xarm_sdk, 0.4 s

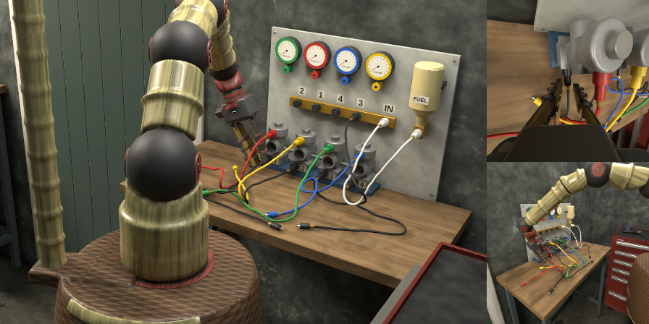R 732 -62 49, -12 -41 -90, -34 -84 43, 23. Base. Camera -915 -297 746, 91 15 -39, 18 -98 3
arm.set_servo_cartesian([732.0, -62.3, 49.3, 154.5, -2.4, -21.0])
arm.set_gripper_position(150)
base.move(0.0, 0.0, 0.0)

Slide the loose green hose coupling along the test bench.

arm.set_servo_cartesian([719.8, -38.6, 78.8, 155.8, -2.0, -15.4])
base.move(0.2, -0.1, 0.0)
